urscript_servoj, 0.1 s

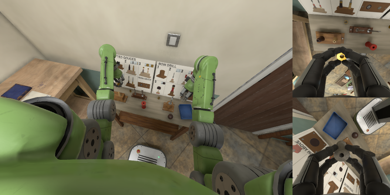R joints -5 -8 90 34 115 154 -25, 521 -161 247, 0 0 -100, -81 59 0, 16, tips 19 -14 146, 18 17 146, -18 17 146, -18 -16 146. L joints 17 -7 93 26 58 -145 132, 508 330 236, 0 0 -100, 2 -100 0, 0, tips 20 3 145, 18 -5 146, -18 -7 146, -18 9 147. Torso joints 790. Base. Camera 101 17 802, 51 13 -85, 24 -97 0
servoj([-0.0820, -0.1466, 1.5714, 0.5897, 2.0039, 2.6868, -0.4280]) # right
rq_move(224) # right
set_thumb([0.019, -0.014, 0.146]) # right
set_index([0.018, 0.017, 0.146]) # right
set_middle([-0.018, 0.017, 0.146]) # right
set_ring([-0.018, -0.016, 0.146]) # right
servoj([0.3004, -0.1308, 1.6197, 0.4547, 1.0112, -2.5357, 2.3004]) # left
rq_move(255) # left
set_thumb([0.020, 0.003, 0.145]) # left
set_index([0.018, -0.005, 0.146]) # left
set_middle([-0.018, -0.007, 0.146]) # left
set_ring([-0.018, 0.009, 0.147]) # left
set_torso([0.790])
set_base([0.000, 0.000, 0.0000])

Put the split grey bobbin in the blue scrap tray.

servoj([0.0206, -0.1986, 1.5480, 0.6263, 2.0788, 2.5922, -0.4523]) # right
rq_move(254) # right
set_thumb([0.018, 0.002, 0.139]) # right
set_index([0.018, -0.007, 0.136]) # right
set_middle([-0.018, -0.007, 0.135]) # right
set_ring([-0.018, 0.006, 0.135]) # right
servoj([0.3003, -0.1290, 1.6207, 0.4529, 1.0117, -2.5374, 2.3015]) # left
set_thumb([0.018, -0.002, 0.143]) # left
set_index([0.018, 0.002, 0.142]) # left
set_middle([-0.018, 0.000, 0.143]) # left
set_ring([-0.018, -0.001, 0.142]) # left
set_torso([0.789])
set_base([0.000, 0.000, 0.0002])
